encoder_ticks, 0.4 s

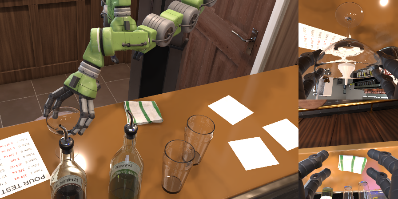R joints -28 -24 95 71 112 164 7, 445 18 1197, 32 28 -91, -65 76 0, 66, tips 18 -41 147, 18 41 147, -18 41 147, -18 -41 147. L joints -15 66 14 31 155 84 66, 842 -5 1198, 62 -16 -77, 25 97 0, 84, tips 18 52 147, 18 -48 146, -18 -51 146, -18 54 147. Torso joints 791. Camera 1470 397 1894, -75 -20 -63, -33 94 11
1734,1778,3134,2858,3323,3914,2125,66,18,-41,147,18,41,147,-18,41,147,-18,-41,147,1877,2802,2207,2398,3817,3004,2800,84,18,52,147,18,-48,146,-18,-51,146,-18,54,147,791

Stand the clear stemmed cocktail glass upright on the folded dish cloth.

1733,1776,3135,2859,3322,3914,2125,65,18,-41,147,18,41,147,-18,41,146,-18,-41,147,1879,2702,2333,2478,3765,3139,2744,65,18,46,147,18,-37,146,-18,-41,147,-18,42,147,791
